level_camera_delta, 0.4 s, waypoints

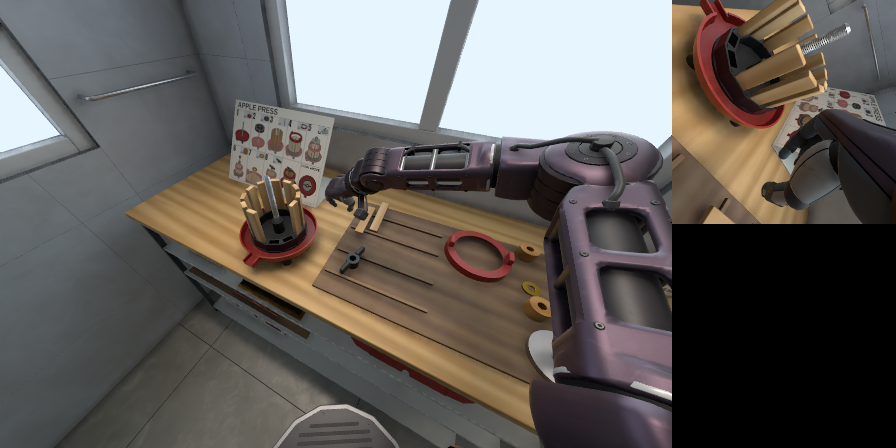R 15 386 458, 16 92 35, -90 -1 44, 17, tips 12 18 105, 12 60 105, 5 36 62, -9 34 55, -18 33 50. Base. Camera 525, 0 70 71, 100 0 0

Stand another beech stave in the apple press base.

R557568518506498496501t500500500i500499500m500500500r500500500l501500499 B500500500
